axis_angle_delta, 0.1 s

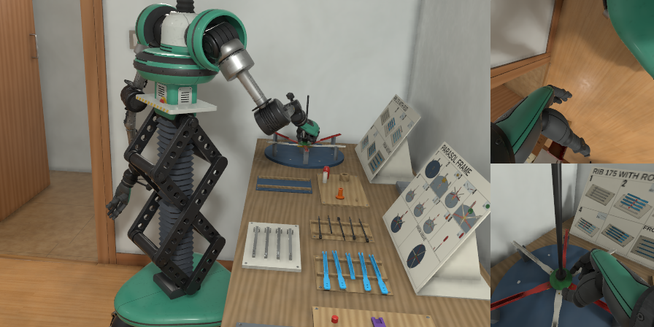R 535 -102 840, 21 47 -86, 90 -43 -1, 19, tips 16 23 124, 15 71 126, 6 43 74, -10 40 66, -21 39 60. L -163 356 488, -84 -16 -51, -37 -53 76, 96, tips 15 12 123, 21 -106 124, 4 -106 125, -13 -107 122, -28 -104 102. Base. Camera -861 -1580 1426, 56 76 -33, 81 -58 4

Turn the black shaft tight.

right position: 2.6 -0.1 0.0; rotation: -0.02 0.32 -0.95 0.2; gripper: 1.8; thumb: 0.0 0.0 0.0; index: 0.0 -0.2 0.0; middle: 0.0 0.0 0.1; ring: 0.0 -0.1 0.0; little: 0.0 0.0 0.0
left position: 0.0 0.0 0.0; thumb: 0.0 0.0 0.0
base: -0.1 -0.1 0.0
